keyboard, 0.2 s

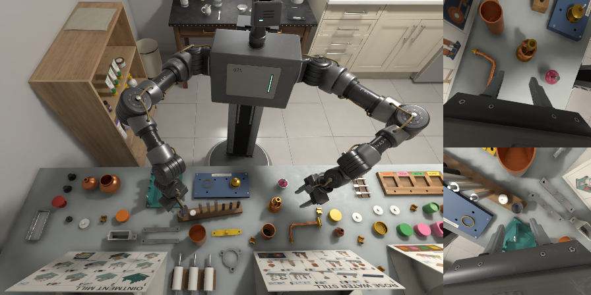R -176 944 330, 0 100 0, -62 0 -78, 52. L 349 961 361, -39 92 -6, -14 1 99, 53. Base. Camera 1090, 1 84 54, 100 -1 0

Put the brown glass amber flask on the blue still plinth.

R> d5 f24 s5 q8 L> d44 f1 s20 q1 j1
